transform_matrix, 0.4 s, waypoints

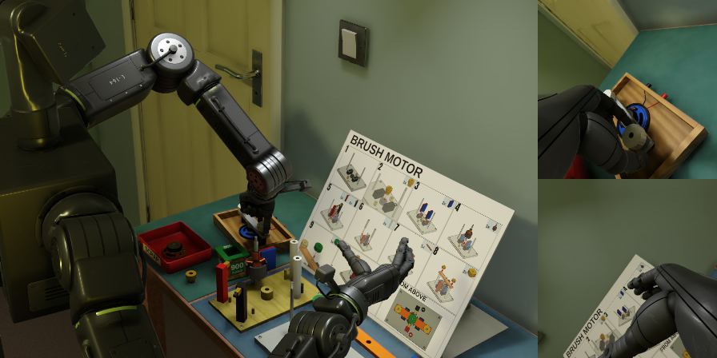R 505 -221 250, 43 89 16, 90 -43 1, 81, tips 13 -10 103, 18 89 104, 3 90 105, -11 90 102, -24 88 86. L 522 211 57, 0 0 -100, -19 -98 0, 22, tips 12 -15 104, 13 -63 105, 5 -36 62, -9 -34 55, -18 -33 49. Base. Camera -99 -1059 884, 40 80 -45, 90 -45 0
right matrix: -0.078 0.902 0.425 0.505 -0.144 -0.432 0.890 -0.221 0.986 0.008 0.164 0.250; gripper: 0.081; thumb: 0.013 -0.010 0.103; index: 0.018 0.089 0.104; middle: 0.003 0.090 0.105; ring: -0.011 0.090 0.102; little: -0.024 0.088 0.086
left matrix: 0.982 -0.189 0.004 0.522 -0.189 -0.982 -0.005 0.211 0.005 0.004 -1.000 0.057; gripper: 0.022; thumb: 0.012 -0.015 0.104; index: 0.013 -0.063 0.105; middle: 0.005 -0.036 0.062; ring: -0.009 -0.034 0.055; little: -0.018 -0.033 0.049
base: 0.000 0.000 0.000

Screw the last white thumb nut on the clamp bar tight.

right matrix: -0.077 0.902 0.425 0.505 -0.142 -0.432 0.891 -0.221 0.987 0.008 0.162 0.249
left matrix: 0.982 -0.189 0.002 0.523 -0.189 -0.982 -0.003 0.212 0.002 0.003 -1.000 0.057; gripper: 0.014; thumb: 0.012 -0.020 0.104; index: 0.013 -0.057 0.106; little: -0.017 -0.032 0.050
